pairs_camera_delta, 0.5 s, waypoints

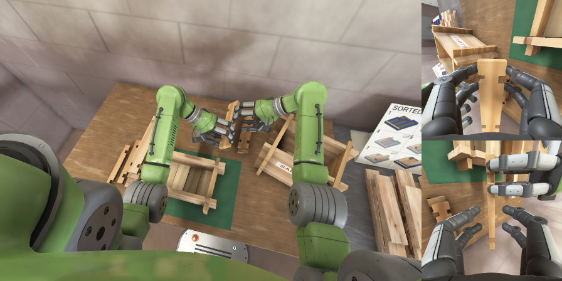R 111 -74 732, -69 21 69, -69 -49 -53, 38, tips 19 -27 146, 18 27 146, -18 27 146, -18 -27 146. L 54 -8 730, 69 49 54, -69 21 69, 44, tips 18 30 146, 18 -30 146, -18 -30 146, -18 30 146. Base. Head 13 60. Camera 829, 0 -50 -87

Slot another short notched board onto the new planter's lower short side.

R: position x=-25 y=+7 z=+27 rotation rx=-0.7 ry=-0.1 rz=-0.1 grip=-14 thumb thumb_x=+0 thumb_y=+7 thumb_z=+0 index index_x=+0 index_y=-7 index_z=+0 middle middle_x=+0 middle_y=-7 middle_z=+0 ring ring_x=+0 ring_y=+7 ring_z=+0 | L: position x=+0 y=+0 z=+0 rotation rx=+0.1 ry=+0.0 rz=+0.0 grip=-15 thumb thumb_x=+0 thumb_y=-15 thumb_z=-4 index index_x=+0 index_y=+23 index_z=-7 middle middle_x=+0 middle_y=+23 middle_z=-7 ring ring_x=+0 ring_y=-23 ring_z=-7 | base forward=+0 left=+0 turn_left=+0.0
